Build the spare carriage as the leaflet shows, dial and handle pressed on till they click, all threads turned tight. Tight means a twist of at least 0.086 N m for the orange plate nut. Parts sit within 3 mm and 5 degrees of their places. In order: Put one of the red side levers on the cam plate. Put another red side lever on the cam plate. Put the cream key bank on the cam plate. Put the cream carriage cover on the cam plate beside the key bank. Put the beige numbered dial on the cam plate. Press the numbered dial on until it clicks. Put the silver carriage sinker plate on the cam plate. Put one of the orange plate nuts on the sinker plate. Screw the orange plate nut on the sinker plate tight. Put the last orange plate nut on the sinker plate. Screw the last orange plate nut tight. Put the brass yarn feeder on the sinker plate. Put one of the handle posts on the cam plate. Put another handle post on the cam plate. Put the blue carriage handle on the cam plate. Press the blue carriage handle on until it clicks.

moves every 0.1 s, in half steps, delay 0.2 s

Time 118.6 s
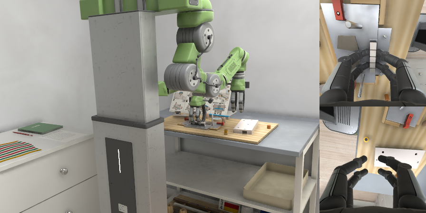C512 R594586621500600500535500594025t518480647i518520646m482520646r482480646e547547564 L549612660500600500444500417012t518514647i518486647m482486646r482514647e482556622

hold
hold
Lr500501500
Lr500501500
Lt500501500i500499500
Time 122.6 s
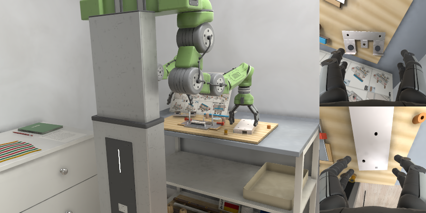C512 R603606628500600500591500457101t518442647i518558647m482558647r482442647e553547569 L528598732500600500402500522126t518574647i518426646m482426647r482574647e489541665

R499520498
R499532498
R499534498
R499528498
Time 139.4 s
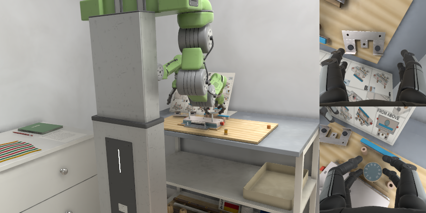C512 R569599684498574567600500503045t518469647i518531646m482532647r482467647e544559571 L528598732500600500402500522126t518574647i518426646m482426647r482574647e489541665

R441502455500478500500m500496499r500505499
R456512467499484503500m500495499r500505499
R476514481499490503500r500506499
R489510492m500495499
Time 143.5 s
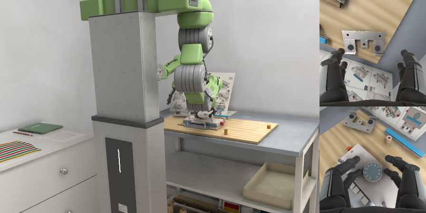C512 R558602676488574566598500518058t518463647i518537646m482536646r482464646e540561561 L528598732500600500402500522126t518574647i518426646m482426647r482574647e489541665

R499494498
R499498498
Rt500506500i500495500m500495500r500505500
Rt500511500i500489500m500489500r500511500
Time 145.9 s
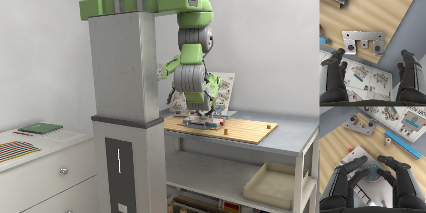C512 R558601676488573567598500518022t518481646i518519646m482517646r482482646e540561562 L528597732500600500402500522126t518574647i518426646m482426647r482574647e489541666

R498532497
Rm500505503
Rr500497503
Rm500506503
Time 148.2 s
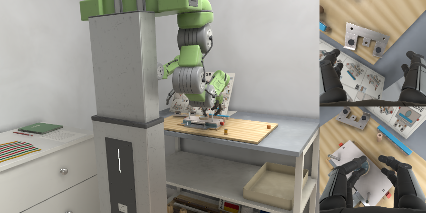C512 R572601673487581557598500522028t518478646i518522646m482528648r482471649e545558569 L528598732500600500401500489126t518577643i518426644m482426644r482574644e490540665

R598504471477492492500 L503502496500464500500t500504498i500493497m500493497r500507497
R595504465477492492500r500503499e550480541 L503500496500462500500m500488495
R592504460477492492500e553480537 L502500495500462500500t500505498
R592506456477492492500e551478534 L502502495500462500500
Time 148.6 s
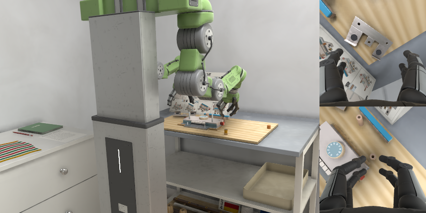C512 R596603666488591540596500529029t518478646i518523646m482523646r482477647e556553578 L529599732500600500409499458126t518582641i518418642m482418642r482582642e490539665

R592506456476492490500e552476533 L503500496502464499500
R588506453476492490500 L501502497502464499500
R586504450476492490500 L501502497500462500500
R584504444478492489500e528484514 L500502496500462500500e505500504
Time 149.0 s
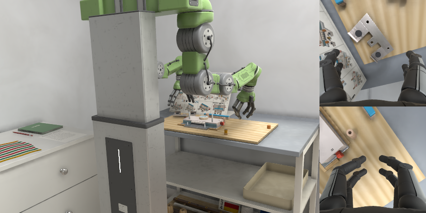C512 R616604655491597523594501535029t518478646i518523646m482523646r482477647e567548584 L530600731500600500424500435126t518584641i518417641m482417641r482583641e490538665

R579504440478492489500 L502500495500464500500
R575506438479494491500 L502502495500464500500
R570504441481494490500 L501500497500462500500
R554504449483494491500 L501502497500462500500
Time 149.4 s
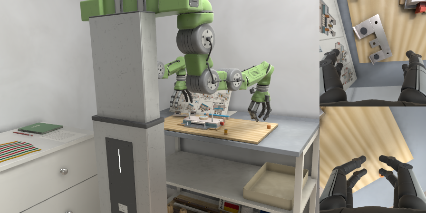C512 R633606642496600508592500540029t518478646i518523646m482523646r482477647e576544586 L531600731500600500445500416126t518584641i518417641m482417641r482583641e490538665

R537502463487496493500 L500502496500462500500
R521500479493498495500 L500502496500464500500
L501500497500464500500
L501500497502462499500
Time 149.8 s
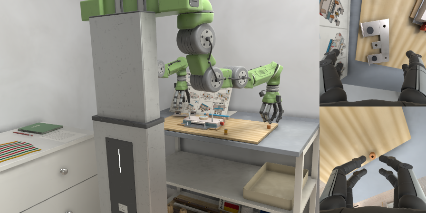C512 R641606635500600500590500543029t518478646i518523646m482523646r482477647e581543586 L531601731499600500471499404126t518584641i518417641m482417641r482583641e491536665

L500500496502462499500
L500502496500464500500
L501502497500464500500
L501502497500462500500
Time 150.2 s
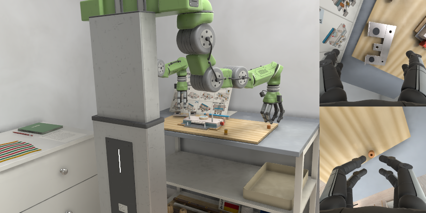C512 R641606635500600500590500543029t518478646i518523646m482523646r482477647e581543586 L532601730499600500496500400126t518584641i518417641m482417641r482583641e491535664

L503500496500462500500
L502500495500462500500
L500502496502464499500
L500502496502464499500
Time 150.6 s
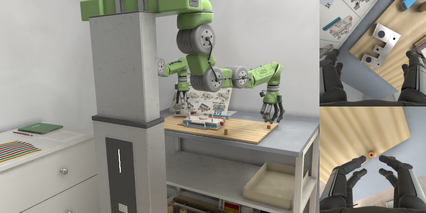C512 R641606636500600500590500543029t518478646i518523646m482523646r482477647e581543586 L533602730499600500528500404126t518584641i518417641m482417641r482583641e492533665

L501502497500464500500
L501500497500462500500
L501502497500462500500
L502502495499464498500
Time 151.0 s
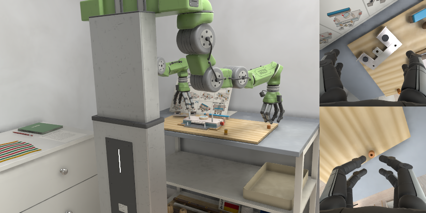C512 R641606636500600500590500543029t518478646i518523646m482523646r482477647e581543586 L533603730499600500553500416126t518584641i518417641m482417641r482583641e492532665

L500502496500464500500
R498498497 L500500496502462499500
L501500497502462499500
L500502496500462500500
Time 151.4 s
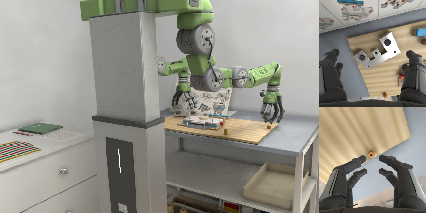C512 R641606635500600500590500543029t518478646i518523646m482523646r482477647e581543586 L534603729500600500572500431126t518584641i518417641m482417641r482583641e492531664

L501502497500464500500
L501502497500464500500
L501500497500462500500
L500502496500464500500
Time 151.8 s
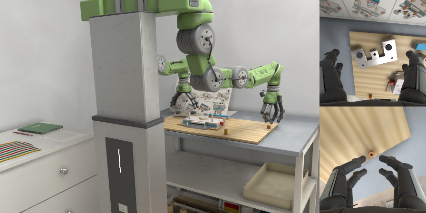C512 R641606635500600500590500543029t518478646i518523646m482523646r482477647e581543586 L534604729500600500589500454126t518584641i518417641m482417641r482583641e493529665

L500508496502470499500
L500514496500480500500
L498514497500488500500
L499508498
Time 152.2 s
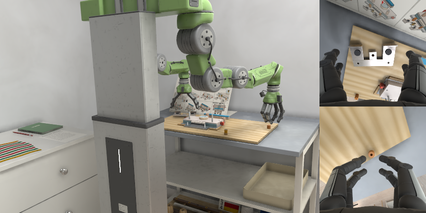C512 R641606635500600500590500543029t518478646i518523646m482523646r482477647e581543586 L535606729499600500597501476126t518584641i518417641m482417641r482583641e493529665

hold
L496500497
hold
hold
hold
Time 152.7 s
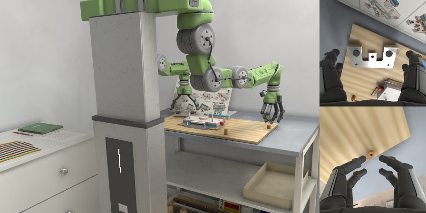C512 R641606635500600500590500543029t518478646i518523646m482523646r482477647e581543586 L535607729500600500597500477126t518584641i518417641m482417641r482583641e493529665

hold
R496498500
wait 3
L498508497
Re504496503 L498520497e502518503
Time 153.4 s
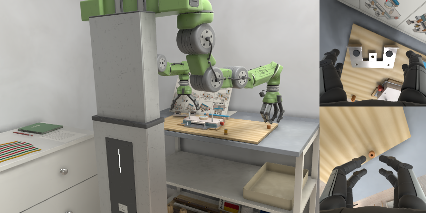C512 R641606636500600500590500543029t518478646i518523646m482523646r482477647e580543586 L535607729500600500597500477126t518584641i518417641m482417641r482583641e493529665

L498530497
L496534497499498498500
L497528499
L497516499
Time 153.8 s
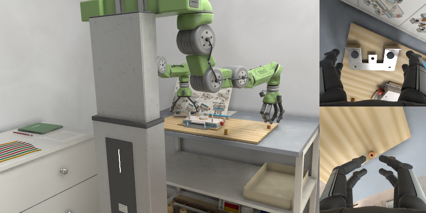C512 R641606635500600500590500543029t518478646i518523646m482523646r482477647e580542586 L535614729500600500597500477126t518584641i518417641m482417641r482583641e493533665

L498506497
hold
L498498497
Lt500495503i500502502m500502502r500498502
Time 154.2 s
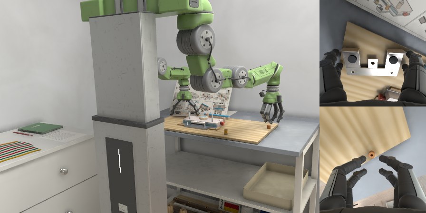C512 R641606636500600500590500543029t518478646i518523646m482523646r482477647e580542586 L535616729500600499597500478126t518584641i518417641m482417641r482583641e494534666

Lt500492504i500504503m500504503r500496503
Li500505503r500495503
Lt500496502i500507503m500506503r500493503
Lt500503498i500507503m500506503r500493503
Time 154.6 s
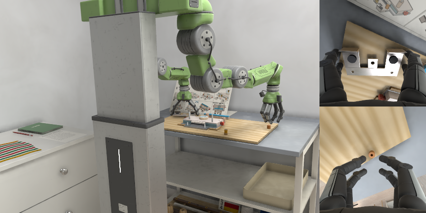C512 R641606636500600500590500543029t518478646i518523646m482523646r482477647e580542586 L535616729500600500597500478126t518578645i518420643m482420643r482581643e494534666

Li500501500m500506503
Lt500501499m500501500r500501500
Lt500493503i500510504m500511504r500490504
Lt500485505i500522506m500522506r500478506
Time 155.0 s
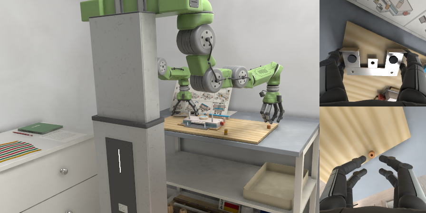C512 R641606635500600500590500543029t518478646i518523646m482523646r482477647e580542586 L535616729500600500597500478126t518580643i518422644m482423645r482578644e494534666

Lt500481506i500529507m500530507r500470507
Lt500483505
hold
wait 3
L498494497
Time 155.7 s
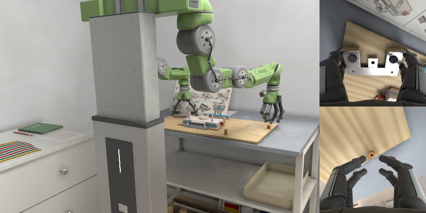C512 R641606635500600500590500543029t518478646i518523646m482523646r482477647e580542586 L535616729500600500597500478126t518576645i518425645m482425646r482576645e494534666

L498486497500502500500e501504497
L498476492500508500500e497512490
L498468485500516500500e496518484
Re504498503 L499466478500526500500e494522481
L500468470500534500500
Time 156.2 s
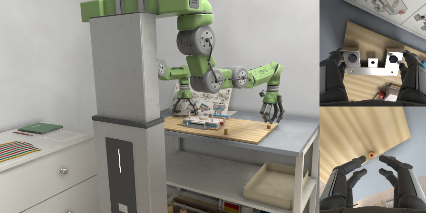C512 R641606636500600500590500543029t518478646i518523646m482523646r482477647e580543586 L535611727500600500595500469126t518576645i518425645m482425646r482576645e492537663

R499498498 L500472468500536500500
L500474468500538500500
L500476468500538500500
L500474468498538501500
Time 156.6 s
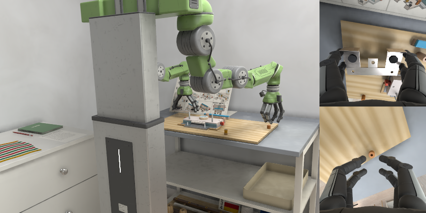C512 R641606636500600500590500543029t518478646i518523646m482523646r482477647e580543586 L535606721500600500585500447126t518576645i518425645m482425646r482576645e490540657

L500474468498538501500
L500474468500538500500
L499476466500538500500
L499474466498538501500
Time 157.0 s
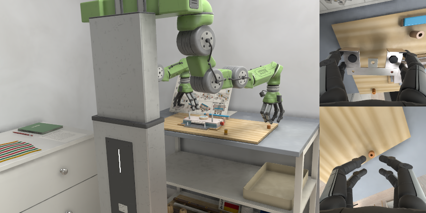C512 R641606636500600500590500543029t518478646i518523646m482523646r482477647e580543586 L536600713500600501564500423126t518576645i518425645m482425646r482576645e489541652

L500474468498538501500
L500476468498538501500
L500478468498538501500
L500480468500538500500
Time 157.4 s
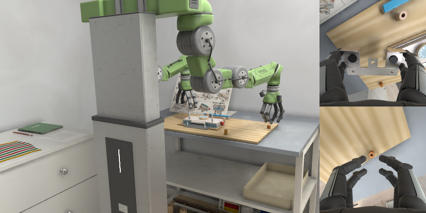C512 R641606636500600500590500543029t518478646i518523646m482523646r482477647e581543586 L536595707500600500539500408126t518576645i518425645m482425646r482576645e488541647

L500486468500538500500
L500492468500538500500
L500496468498538501500
L500498468498538501500
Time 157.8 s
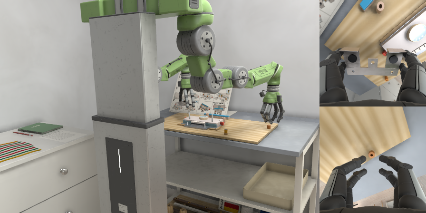C512 R641606635500600500590500543029t518478646i518523646m482523646r482477647e581543586 L537593700500600501511501401126t518576645i518425645m482425646r482576645e486542642

L500498468500538500500
L500500468500536500500
L499498469498536501500
L499498469498538501500
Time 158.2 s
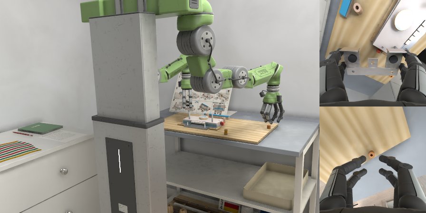C512 R641606635500600500590500543029t518478646i518523646m482523646r482477647e581543586 L537593693500600501483500402126t518576645i518425645m482425646r482576645e485544638

L500498468500538500500t500485505i500526507m500529507r500471507
L500498468500538500500
L500498468500538500500
L500498468500538500500
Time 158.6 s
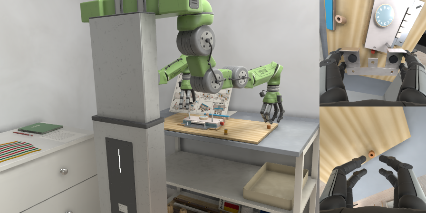C512 R641606635500600500590500543029t518478646i518523646m482523646r482477647e581543587 L537593686500600501455500411126t518576645i518425646m482425646r482576645e483546634

L500498468498538501500
L500498468498538501500
L499498469500538500500
L499500469499538498500i500525506r500470507
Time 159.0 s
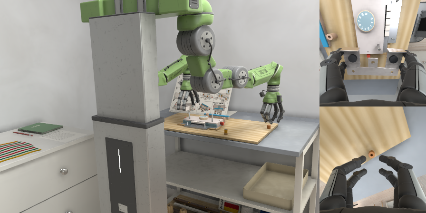C512 R641606635500600500590500543029t518478646i518523646m482523646r482477647e581543587 L538593680500600500431500427126t518576645i518426646m482425646r482576645e482548630

L500500468498538501500
L500498468498538501500
L500496468500538500500
L499498469500538500500
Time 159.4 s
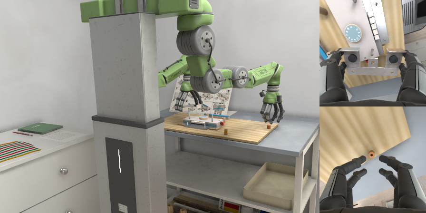C512 R641606635500600500590500543029t518478646i518523646m482523646r482477647e581543587 L538593673500600500413500450126t518576645i518425646m482425646r482576645e480550627

L500498468500536500500
L500498468500538500500
L499498469500538500500
L499498469498538501500
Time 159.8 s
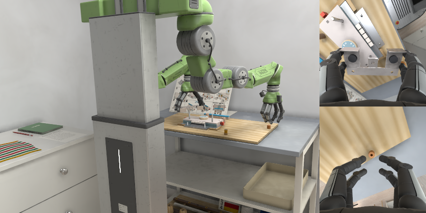C512 R641606635500600500590500543029t518478646i518523646m482523646r482477647e581543587 L539593667500600501404500473126t518576645i518425646m482425646r482576645e478551623

L500500468498538501500
L500500468500538500500
L500502468500538500500
L500508468499538498500
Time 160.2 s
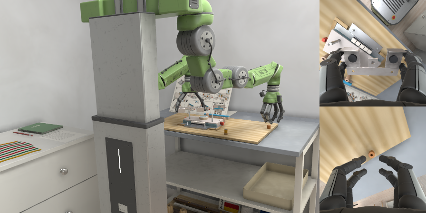C512 R641606635500600500590500543029t518478646i518523646m482523646r482477647e581543587 L539593660500600500400500502126t518576645i518425646m482425646r482576645e477553620

L499520469500538500500
L499530469498538501500
L500534468498538501500
L501538470500536500500
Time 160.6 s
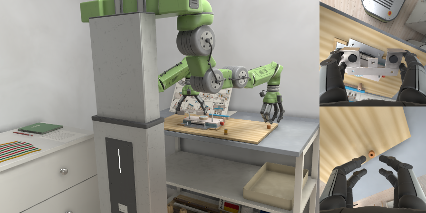C512 R641606635500600500590500543029t518478646i518523646m482523646r482477647e581543587 L539598654499600500405500530126t518576645i518425646m482425646r482576645e475556617

L499540473500532500500
L498540476499526498500t500485504i500524505r500469507
L498532485499518498500
L498520492500510500500
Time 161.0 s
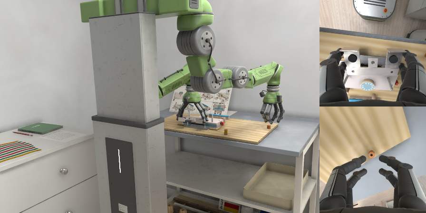C512 R641606635500600500590500543029t518478646i518523646m482523646r482477647e581543587 L540608647500600500416500554126t518576645i518425646m482425646r482576645e473563615

L498508497
hold
hold
hold
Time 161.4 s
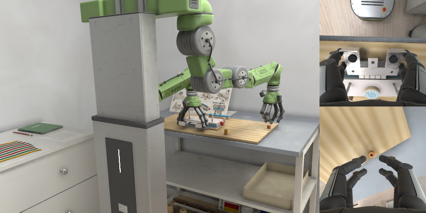C512 R641606635500600500590500543029t518478646i518523646m482523646r482477647e581543587 L540610647499600500417500556126t518576645i518425645m482425646r482576645e472564615

L498498501501500497500
L498500501
L498502501
L498504501502500499500
L498506501
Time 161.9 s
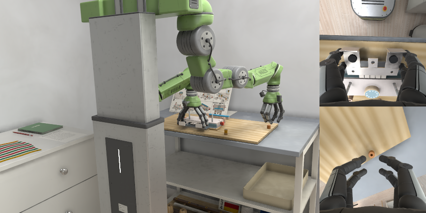C512 R641606635500600500590500543029t518478646i518523646m482523646r482477647e581543587 L540610647500600500417500556126t518576645i518425645m482425646r482576645e472565615

L499508498
L499508498
L497510499
L497508499
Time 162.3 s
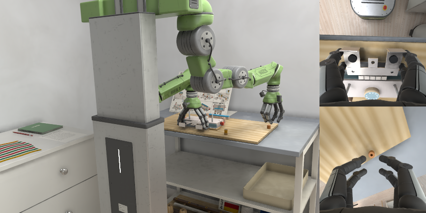C512 R641606635500600500590500543029t518478646i518523646m482523646r482477647e581543587 L540612647501600501417500556126t518576645i518425645m482425646r482576645e471566614

L497508499
L497508499
L497508499
L497508499
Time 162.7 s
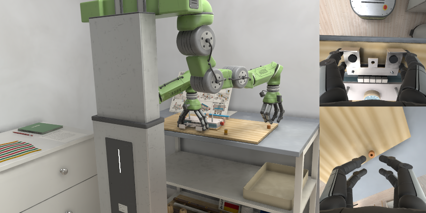C512 R641606635500600500590500543029t518478646i518523646m482523646r482477647e581543587 L540614647501600501417500556126t518576645i518425645m482425646r482576645e471567614

L497506499
hold
hold
Lr500468507
